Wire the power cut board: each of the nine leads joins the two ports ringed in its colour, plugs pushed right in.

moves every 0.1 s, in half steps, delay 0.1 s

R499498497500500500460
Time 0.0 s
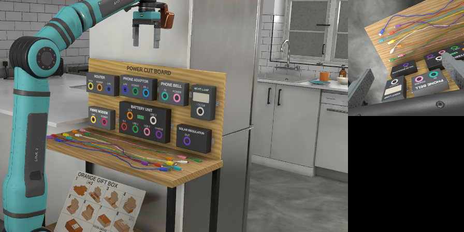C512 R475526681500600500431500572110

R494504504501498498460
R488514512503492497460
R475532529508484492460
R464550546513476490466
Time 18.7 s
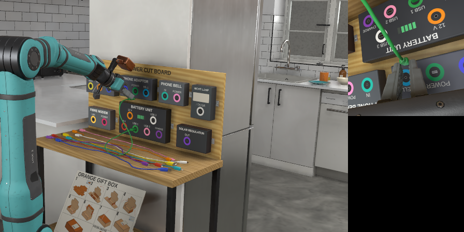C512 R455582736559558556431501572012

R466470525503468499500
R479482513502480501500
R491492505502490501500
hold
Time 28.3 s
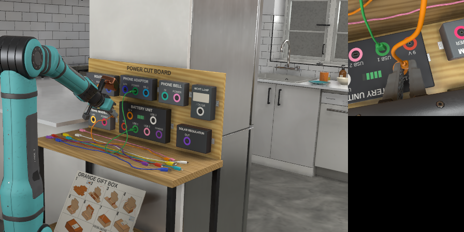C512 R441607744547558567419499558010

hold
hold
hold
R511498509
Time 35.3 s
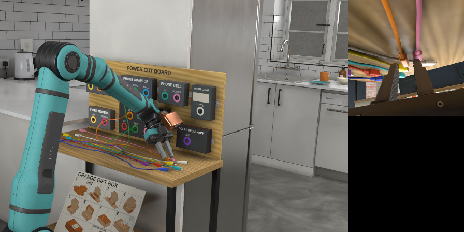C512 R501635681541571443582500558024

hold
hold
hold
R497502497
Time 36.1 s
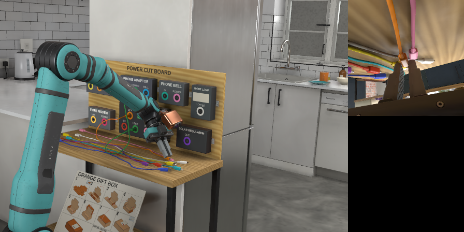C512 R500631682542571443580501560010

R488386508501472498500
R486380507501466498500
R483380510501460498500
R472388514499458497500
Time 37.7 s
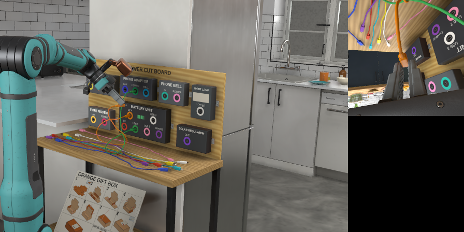C512 R447585708570571500500500600010

R399492571501466503500
R403494577501464503500
R409492583501462503500
R415492590501460503500
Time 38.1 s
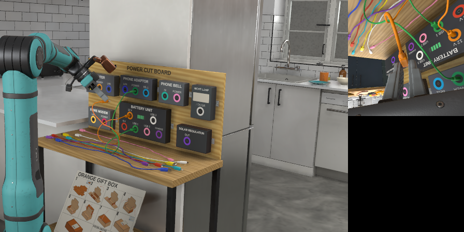C512 R429584722568572515478500598010

R422492598502460501500
R429492603502458501500
R438492608502458501500
R443490611502458501500
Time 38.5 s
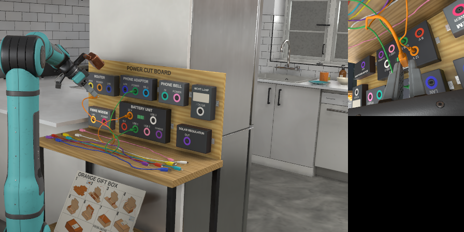C512 R415583741562572532453500588010

R452490614503458499500
R458492617503458499500
R467492616503458499500
R472492608503462499500
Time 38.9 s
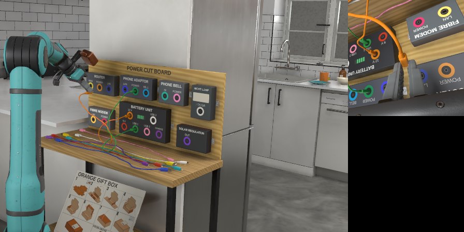C512 R407581763552571547432501573010

R482492586503470499500
R491494559504478502500
R498496532
hold
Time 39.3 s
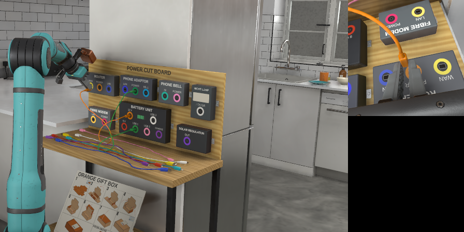C512 R404580775543571556421500562010

hold
hold
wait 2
R510492487
R520488474
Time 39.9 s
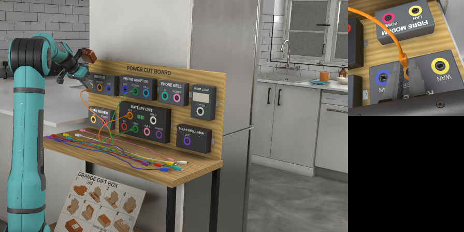C512 R405581776543571556421500561010

R528482464
R527482466
R518488477
hold
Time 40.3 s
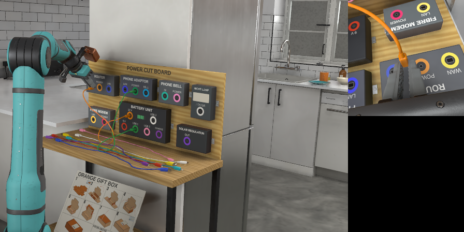C512 R409578770543571556421499561010

hold
hold
R500496496
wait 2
R496510494500500500509
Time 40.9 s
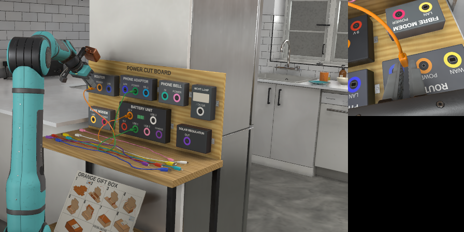C512 R410578770543571556421499562010

R489528491
R478556486
R470578483498500499500
R466596482498500499509
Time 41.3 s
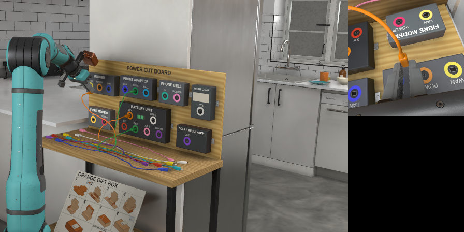C512 R407585769543571556421500562011

R463604480
R464608478
R464610478
R465610479
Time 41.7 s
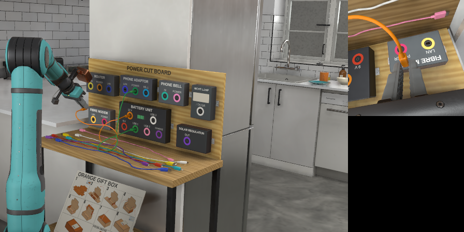C512 R400607765544571556421500562011

R466610482
R472604484
R479596489
R488574493
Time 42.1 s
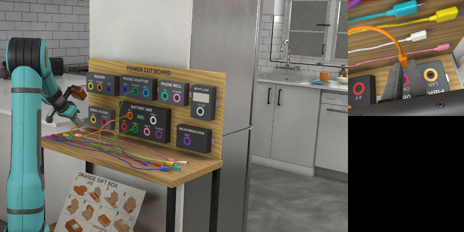C512 R394627763544571555421500562011

R497552497503500499500
R501530498
R501518498503500497500
R500514496503500497500
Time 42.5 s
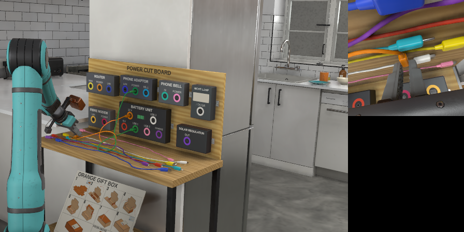C512 R394635762544570556421500562012

R500514494503498497500
hold
R502508496500500500500
hold
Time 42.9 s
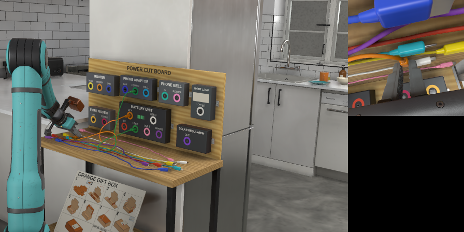C512 R394636762545567559421500561011

hold
hold
R502508496497500501490
R502506496
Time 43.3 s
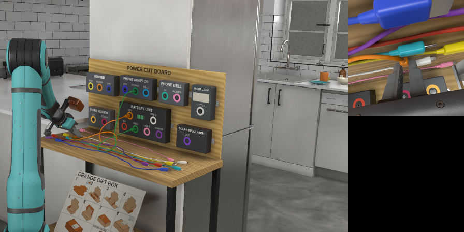C512 R394636762545567559421500561011

R500492496
R499474493
R502440496
R504410502
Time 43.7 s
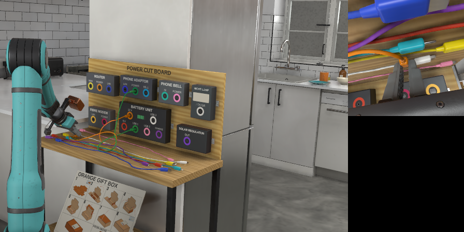C512 R394632762545568558421500561010

R512392514499500502500
R519388523
R524386530
R527388533
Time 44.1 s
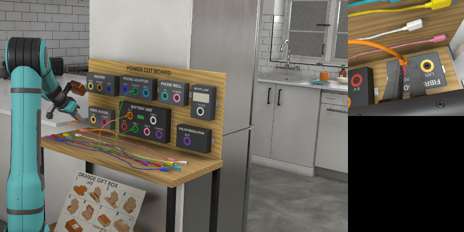C512 R396613766544569558421500561010

R527388533
R529388534501500498500
R527392533
R524400530
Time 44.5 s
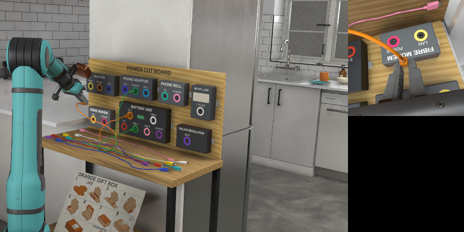C512 R402593772544569557421500561010

R517422522
R512444512503500499500
R507470505
hold
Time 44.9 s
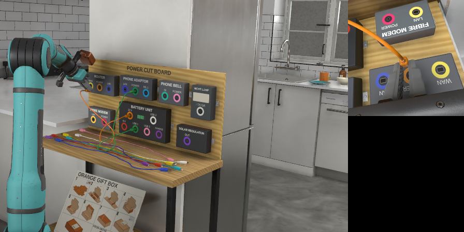C512 R404581776545568558421500561010

hold
hold
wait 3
R511490485
R520486474
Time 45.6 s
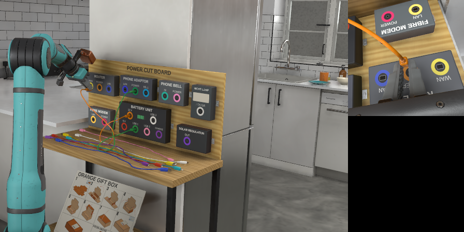C512 R404581776545568558421500561010

R528482464
R527482466
R518488477
hold
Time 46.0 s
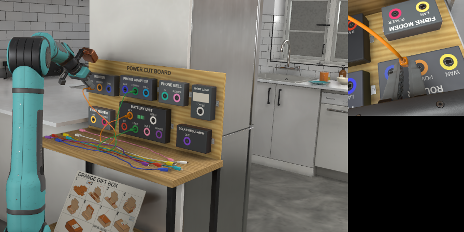C512 R409579770545568558421500561010

hold
hold
R495498511503502497500
R494500526507502494500
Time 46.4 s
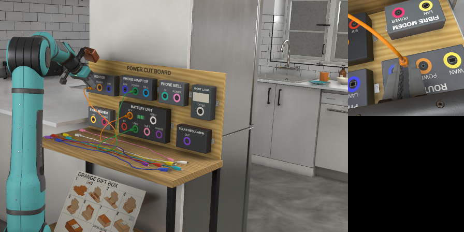C512 R409579770545568558421500561010

R490502546513500490500
R490504554515500489500
R498502551512500492500
R508498542507500494500
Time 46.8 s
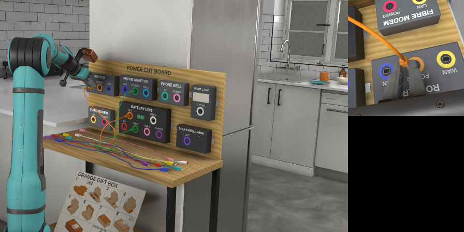C512 R408580779549561562421500562010

R516496528
R518496520503500499500
R515496515
R514498514
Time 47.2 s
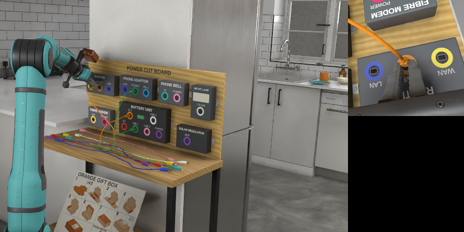C512 R410580784550559563421501562010

R512500514
R512502514
R510500513
hold
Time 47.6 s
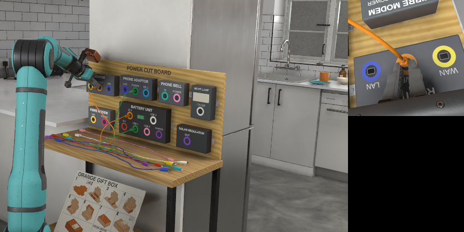C512 R412580786550559563421500562010

hold
hold
R502498501
R501496498502500501510
R499496497502500501508
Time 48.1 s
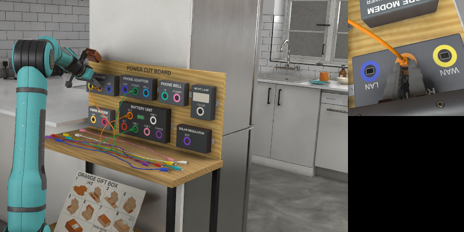C512 R413580787550559563421500562017

hold
hold
hold
R494500489
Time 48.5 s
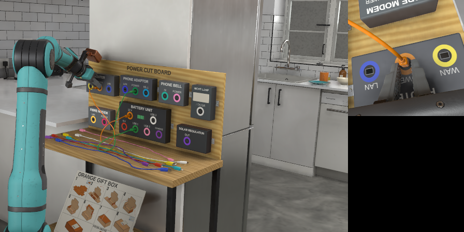C512 R413580787550559563422500562018

R489504480
R482506471
R479508467
R480510470
